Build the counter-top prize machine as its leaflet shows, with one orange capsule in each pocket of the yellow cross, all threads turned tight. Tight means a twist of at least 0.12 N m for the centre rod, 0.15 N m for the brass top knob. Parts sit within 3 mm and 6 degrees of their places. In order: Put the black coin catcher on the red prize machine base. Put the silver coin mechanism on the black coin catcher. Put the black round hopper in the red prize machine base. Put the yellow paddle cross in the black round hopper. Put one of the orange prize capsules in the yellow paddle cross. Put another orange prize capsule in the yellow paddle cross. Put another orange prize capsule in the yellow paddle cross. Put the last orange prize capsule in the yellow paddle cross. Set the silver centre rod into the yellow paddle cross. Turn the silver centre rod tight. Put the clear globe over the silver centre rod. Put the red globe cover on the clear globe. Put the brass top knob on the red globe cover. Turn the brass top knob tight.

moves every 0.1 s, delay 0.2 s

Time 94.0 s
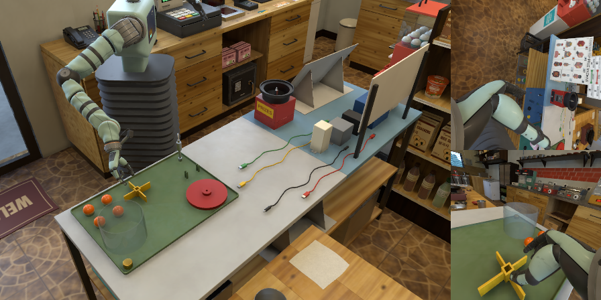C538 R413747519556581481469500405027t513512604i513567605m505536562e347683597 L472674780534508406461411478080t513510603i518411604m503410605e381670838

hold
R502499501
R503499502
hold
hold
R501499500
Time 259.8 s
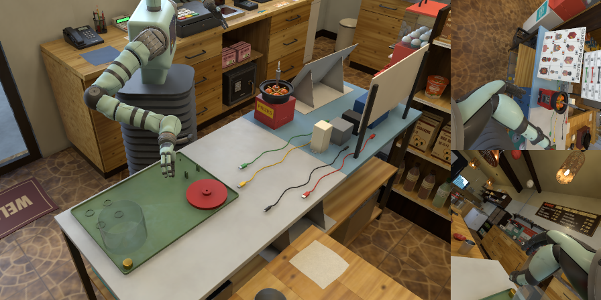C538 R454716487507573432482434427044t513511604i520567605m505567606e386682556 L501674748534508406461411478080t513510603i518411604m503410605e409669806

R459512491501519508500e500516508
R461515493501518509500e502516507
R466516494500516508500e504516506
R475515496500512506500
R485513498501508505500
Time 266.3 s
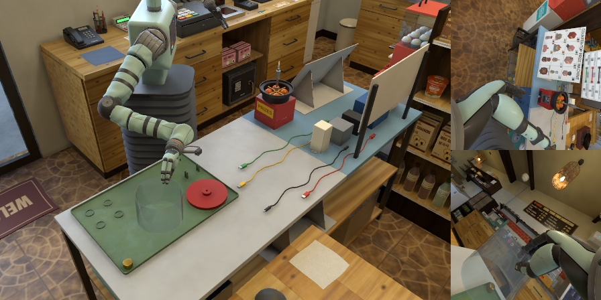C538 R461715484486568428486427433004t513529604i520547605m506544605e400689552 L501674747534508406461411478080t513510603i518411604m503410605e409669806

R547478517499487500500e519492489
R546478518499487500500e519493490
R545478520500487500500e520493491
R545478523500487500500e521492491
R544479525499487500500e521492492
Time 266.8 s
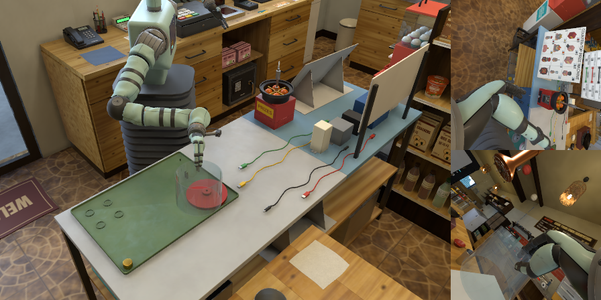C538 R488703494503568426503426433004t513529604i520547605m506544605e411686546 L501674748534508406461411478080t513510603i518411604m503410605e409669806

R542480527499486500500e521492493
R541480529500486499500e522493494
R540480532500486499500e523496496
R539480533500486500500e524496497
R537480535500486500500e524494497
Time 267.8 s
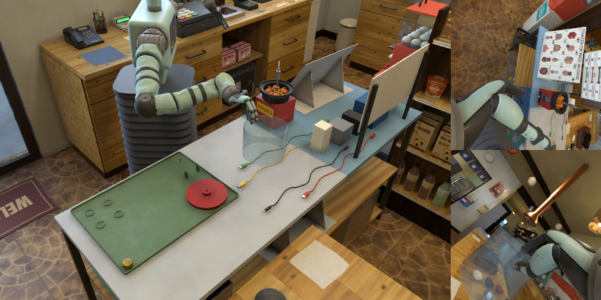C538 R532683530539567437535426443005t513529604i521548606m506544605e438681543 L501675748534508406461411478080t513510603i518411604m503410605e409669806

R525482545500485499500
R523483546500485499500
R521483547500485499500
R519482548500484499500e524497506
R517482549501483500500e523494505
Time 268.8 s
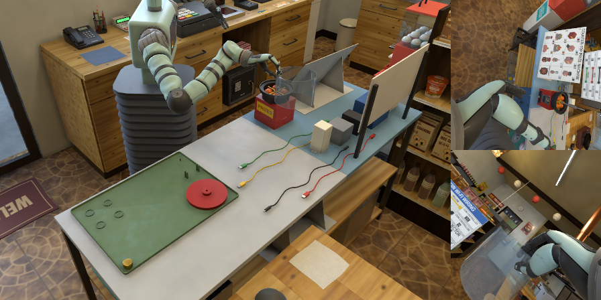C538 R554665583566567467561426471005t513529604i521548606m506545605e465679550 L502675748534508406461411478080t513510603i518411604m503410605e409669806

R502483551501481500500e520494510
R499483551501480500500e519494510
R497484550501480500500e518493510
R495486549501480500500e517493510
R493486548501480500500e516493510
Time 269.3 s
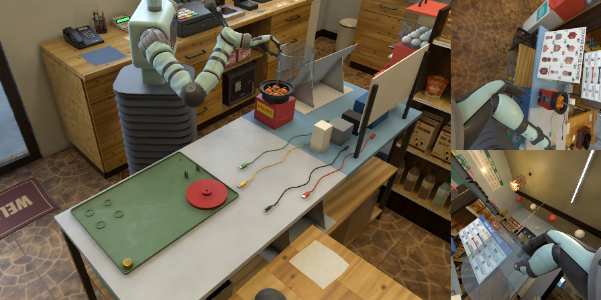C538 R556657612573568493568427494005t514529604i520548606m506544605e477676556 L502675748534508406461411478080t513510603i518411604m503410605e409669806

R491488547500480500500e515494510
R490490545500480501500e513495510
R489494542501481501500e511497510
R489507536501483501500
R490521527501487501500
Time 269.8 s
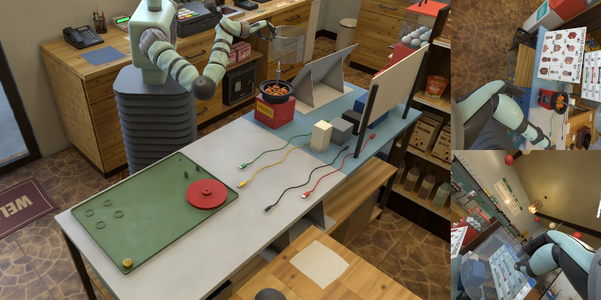C538 R551652638570570518567428518005t514529604i520547606m506544605e485673562 L502675748534508406461411478080t513510603i518411604m503410605e409669806

R494530514501493501500
R497534504
R498536499
R498536499
R498536499500499499500
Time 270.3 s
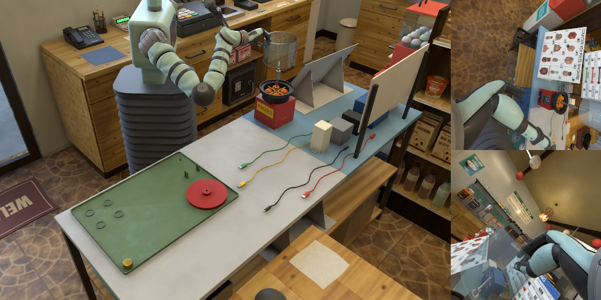C538 R549669646566571526566429526004t514529604i520547606m506544605e481685564 L502675748534508406461411478080t513510603i518411604m503410605e409669806

R499536499e483521500
R499535500e485520501
R498532500e485519503
R498524499e488515502
R498515499e492509502
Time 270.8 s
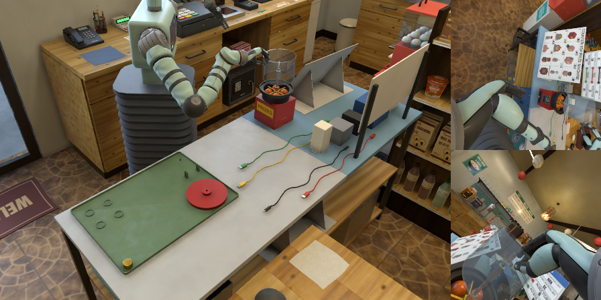C538 R549690646566570527565429527005t514529604i520547606m506544605e472697564 L502675748534508406461411478080t513510603i518411604m503410605e409669806

R498507499
hold
hold
hold
hold
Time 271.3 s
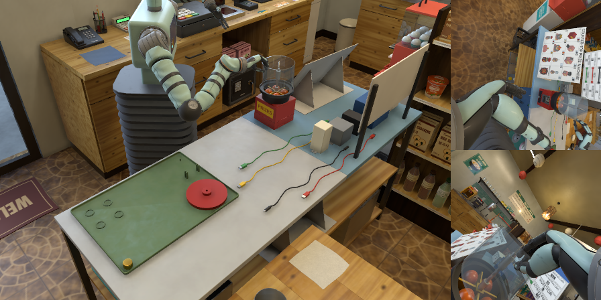C538 R549695646566570527565429527005t514529604i520547606m506544605e470699564 L502675748534508406461411478080t513510603i518411604m503410605e409669806

hold
R498497499
hold
R498497499
hold
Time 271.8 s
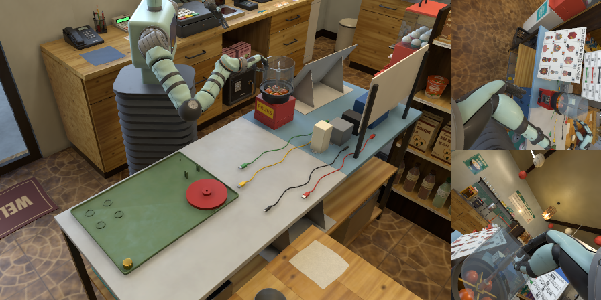C538 R549694646566570527565429527004t514529604i520547606m506544605e470699564 L502675748534508406461411478080t513510603i518411604m503410605e409669806

hold
R499498499
hold
hold
hold
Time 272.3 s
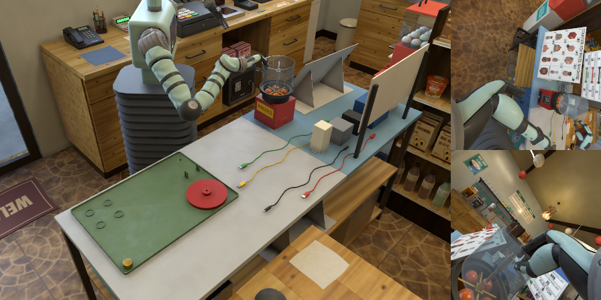C538 R549694646566571527565429527004t514529604i520547606m506544605e470699564 L502675748534508406461411478080t513510603i518411604m503410605e409669806

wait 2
R498500498
R498502498
R498504498
R497506498
R498506498
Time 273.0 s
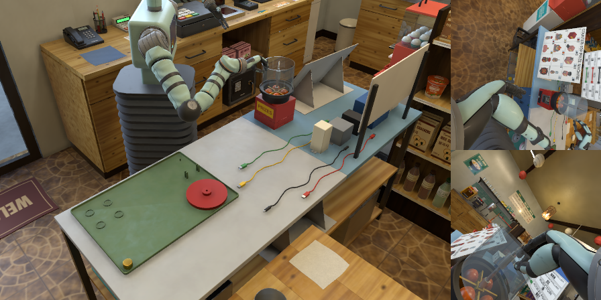C538 R548696645566570527565429527004t514529604i520547606m506544605e469700564 L502675748534508406461411478080t513510603i518411604m503410605e409669806

R499505499
R499504499501500500500
R500503499501500501500
R500502499500500501500
R500500499500500501500
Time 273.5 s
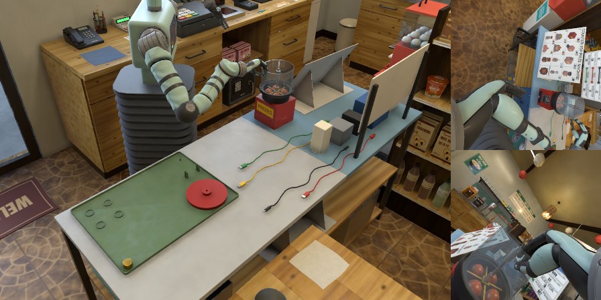C538 R548700645565571527566430526004t514529604i520547606m506544605e467701564 L502675748534508406461411478080t513510603i518411604m503410605e409669806

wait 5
R499498499
hold
hold
hold
hold
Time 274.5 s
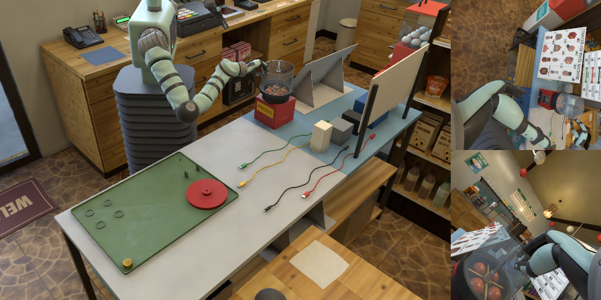C538 R548700645564572527567431527004t514529604i520548606m506544605e468701564 L502675748534508406461411478080t513510603i518411604m503410605e409669806

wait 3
R499499499500500500500t502509497i499495498m499497498
Rt501503499i500499499m500499499
Rt500499500i500501500m500501500
Rt500498500i500501500m500501500
Rt500498500i500501500m500501500
Rt500497500i500502500m500502500
Rt500493500i500507500m500508499
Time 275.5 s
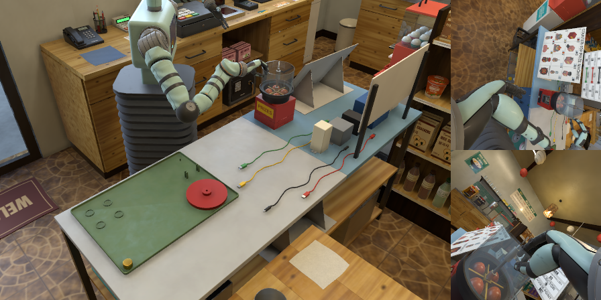C538 R548700645564572527567431527009t514527604i521550606m506547606e468701564 L502675748534508406461411478080t513510603i518411604m503410605e409669806

Rt500488500i499512499m500514499
Rt499485500i499515499m500517500
Rm499514500
Rt499495500i500506500
hold
Rm500501500
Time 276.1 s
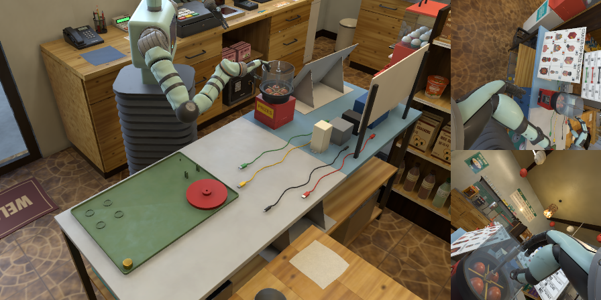C538 R548700645564572527567431527042t513511604i520566605m506566605e468701564 L501675748534508406461411478080t513510603i518411604m503410605e409669806

hold
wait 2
R499493500
R500487500
R500479499
R499470499
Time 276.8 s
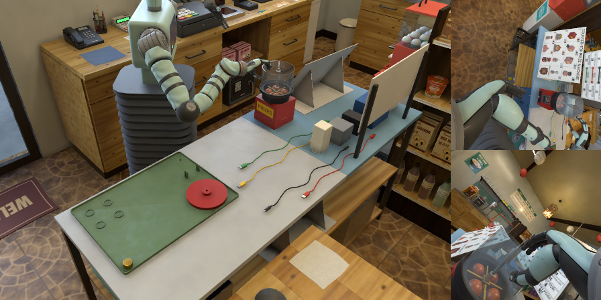C538 R549697645564572527567431527044t512511604i520567605m505568605e469700564 L501675748534508406461411478080t513510603i518411604m503410605e409669806

R499460500
R499457496501501500500e517475495
R500469481503504501500
R501487464506507502500
R500500452508508502500
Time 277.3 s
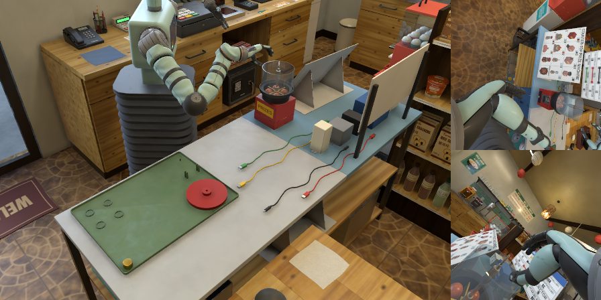C538 R549680641564572527568431523044t512511604i520567605m505568605e474689561 L502675748534508406461411478080t513510603i518411604m503410605e409669806

R498506447510509501500
R496510447510510500500
R495512448509511499500e456506486
R493512448508512497500e456509491
R491513449507512496500
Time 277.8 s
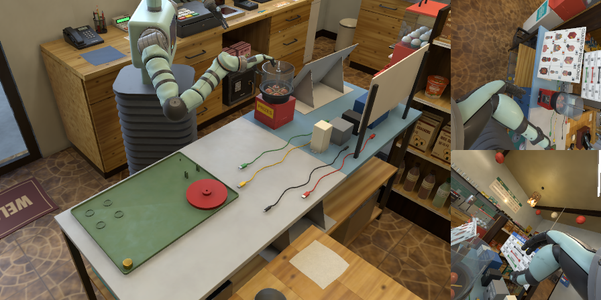C538 R548683614567569528572430499044t512511604i520567605m505568605e453690549 L501674748534508406461411478080t513510603i518411604m503410605e409669806

R489515450506512495500
R487515450505513495500
R485516451503514495500
R483516452501515496500e462521515
R481517453500515497500e465518516
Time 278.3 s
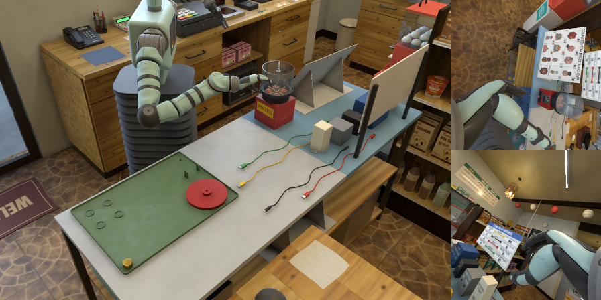C538 R543691586578560518563426476044t512511604i520567605m505568605e430699551 L501674748534508406461411478080t513510603i518411604m503410605e409669806

R479518455499515498500e467517518
R477519456498515500500e469515518
R476518457498515501500e472511516
R474519459498515504500
R472520461498514506500
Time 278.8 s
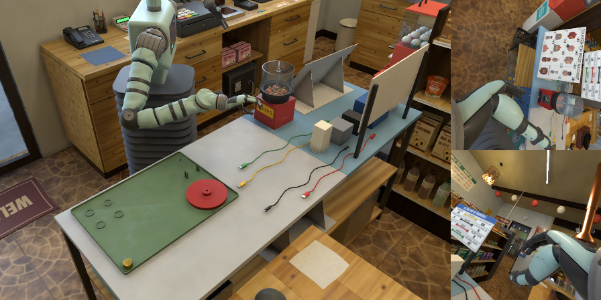C538 R531700560581558496553424462044t512511604i520567605m505568605e412706559 L501674748534508406461411478080t513510603i518411604m503410605e409669806

R471520462499514509500
R470520463501514511500
R470521465503512513500e480482495
R470521467504511514500e483477491
R471520470505510515500e486475489
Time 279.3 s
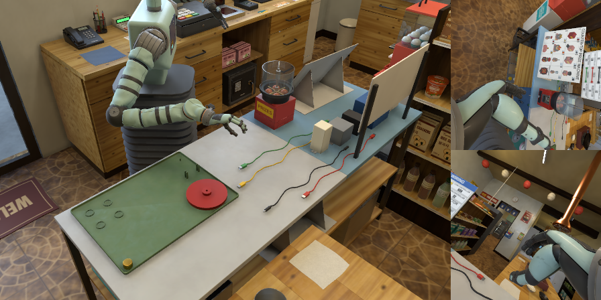C538 R515712539566572478555434448044t512511604i520567605m505568605e399701560 L501674748534508406461411478080t513510603i518411604m503410605e409669806

R472520473507509515500e490473488
R474519476508508515500
R476519478509507515500
R477519480510507515500
R478520481510506515500
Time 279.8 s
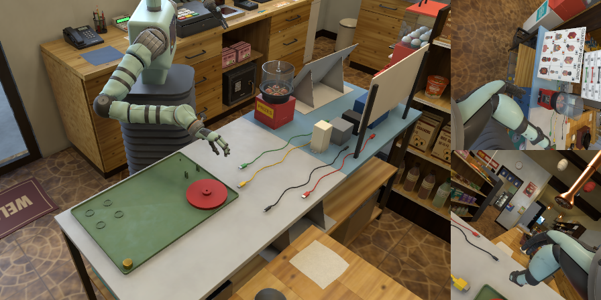C538 R499724525540589481560458432044t512511604i520567605m505568605e393686553 L501674748534508406461411478080t513510603i518411604m503410605e409669806

R479522483511505514500
R480524484512505514500
R482529485511504513500e514476487
R484532487510504512500e517485489
R490527492507503508500
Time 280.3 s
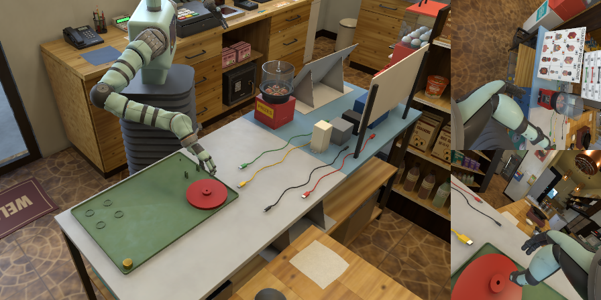C538 R486739516514599498560490421044t512511604i520567605m505568605e397672546 L501674748534508406461411478080t513510603i518411604m503410605e409669806

R496519496503501504500
R498509499
R500502501
R500499501
hold
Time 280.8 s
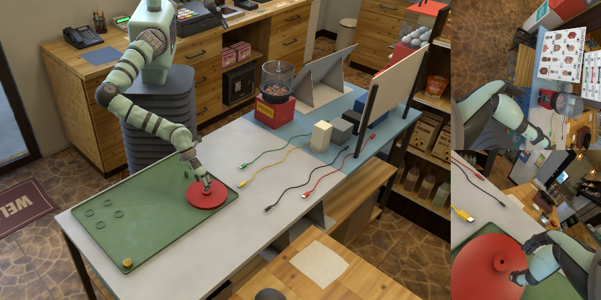C538 R483748513507600505559500419044t512511604i520567605m505568605e401673545 L501674748534508406461411478080t513510603i518411604m503410605e409669806

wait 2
R501499501
R501500501
hold
R501499500
hold
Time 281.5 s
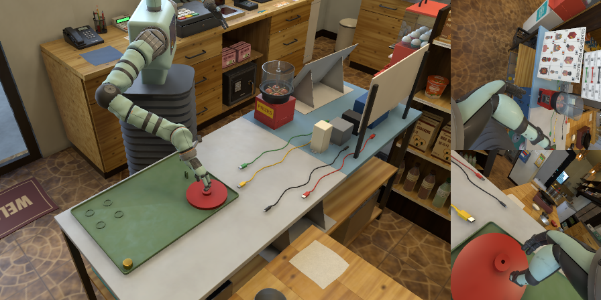C538 R483749513507600505559500419044t512511604i520567605m505568605e401673545 L501674748534508406461411478080t513510603i518411604m503410605e409669806

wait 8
R502502502
R505507505501500499500
R508514506
R508519507
R506518506
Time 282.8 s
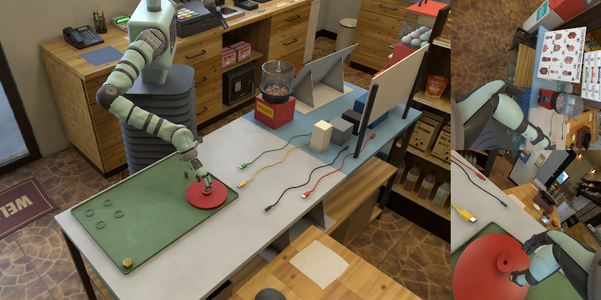C538 R485751515507600505558500419044t512511604i520567605m505568605e403677546 L501674748534508406461411478080t513510603i518411604m503410605e409669806

R503515503
R501511501
R500506500
hold
hold
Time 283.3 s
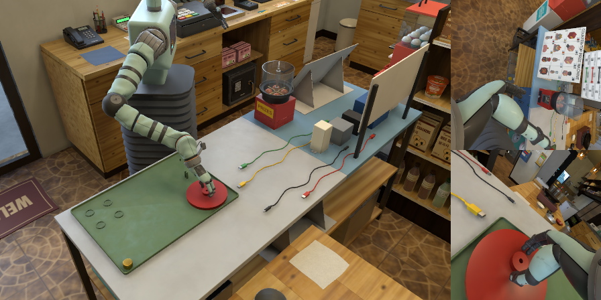C538 R487760517507600505559500419044t512511604i520567605m505568605e405684548 L501674748534508406461411478080t513510603i518411604m503410605e409669806

R500499501t500503500i500497500m500498500
Rt500505500i500495500m500495500
Rt500505500
Rt500505500i500495500m500495500
Rt500504500i500495500m500496500
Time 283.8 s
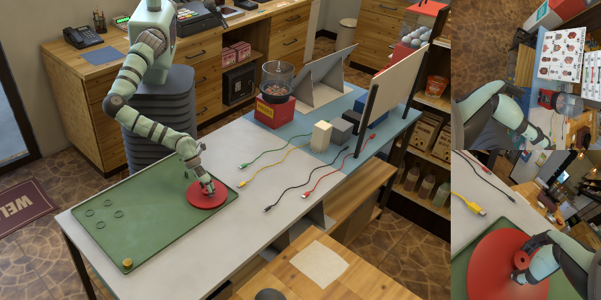C538 R487761517507600505559500419036t513515605i520563605m505564605e405685548 L501674748534508406461411478080t513510603i518411604m503410605e409669806

Rt500504500i500496500m500496500
Rt500499500i500501500m500496500
Rt500502500i500499500m500499500
Rt501509498i499496499m500498499
Rt501512498i499494499m500496499
hold
Ri499494499m500495499
Rt500510498
Rt500511498
Rm500495499
Rt500512497i500494499m500494498
R500496500
R500491500i499493499
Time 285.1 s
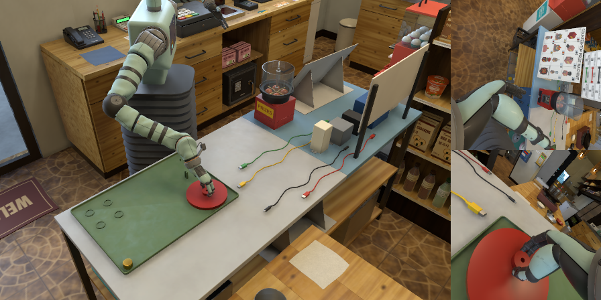C538 R487761517507600505559500419028t513519605i520560605m505560605e405685548 L501674748534508406461411478080t513510603i518411604m503410605e409669806

R501479500t501513497
R503468502500499500500
R511462514500497500500t502515496i499493498m500493498
R520461526500496500500e507480492
R526464532499494500500e511483492
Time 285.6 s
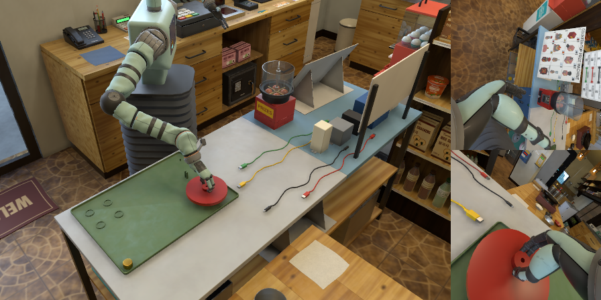C538 R488751518507600505560500420028t512519604i520559606m505560605e404676545 L501674747534508406461411478080t513510603i518411604m503410605e409669806

R528467535499493500500e516486492
R528468536500493499500e519485492
R528468536501493499500e523484492
R527468537501492500500e525486493
R526467537500491500500e527485494
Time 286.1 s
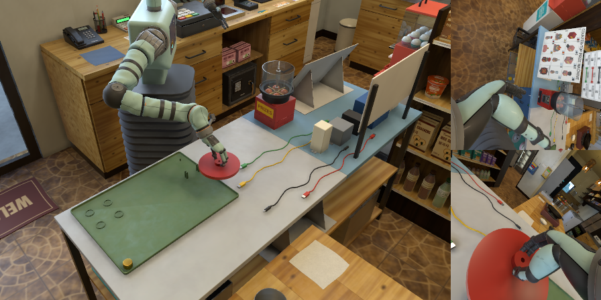C538 R502733536508600505568498427028t513520604i520559605m506560605e413668541 L501674748534508406461411478080t513510603i518411604m503410605e409669806

R525467537500490500500e529481495
R525467537500489500500e530478496
R525467537501489500500e531480497
R525467537501488500500
R525466537500487499500
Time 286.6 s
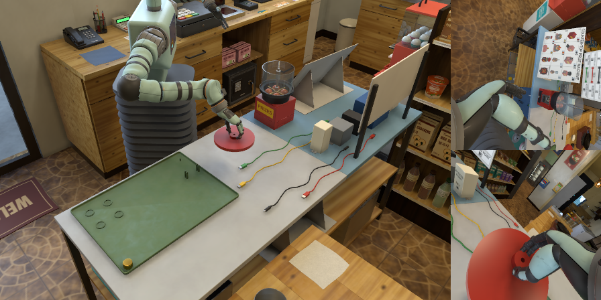C538 R516716556506600506580498441028t513520604i520559605m506560605e428658538 L501675748534508406461411478080t513510603i518411604m503410605e409669806

R525466537500487499500
R525467537501487500500
R526468538501486500500
R526470539501485499500
R525471540501485499500
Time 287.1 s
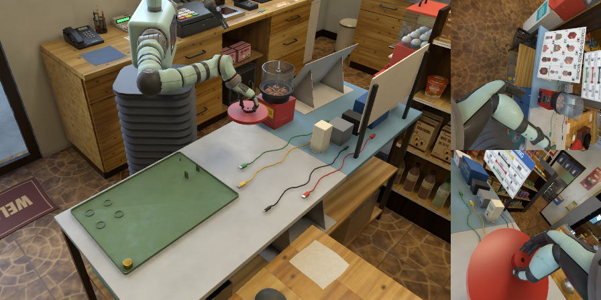C538 R530698577504600507592499462028t513520604i520559605m506560605e447659540 L501674748534508406461411478080t513510603i518411604m503410605e409669806

R525472541501485500500
R525473542500485500500
R524475543500485499500e545508523
R522476543501485499500e542507526
R522478544501485499500
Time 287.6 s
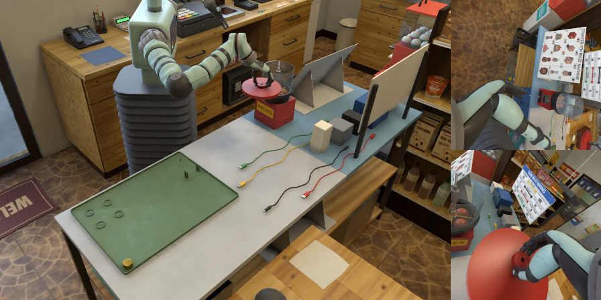C538 R544684600502600508599499489028t513520604i520559605m506560605e472664550 L502675748534508406461411478080t513510603i518411604m503410605e409669806

R521481546500486499500
R520483547500486499500
R520485547501485500500
R519489548501485500500
R518493549501486499500
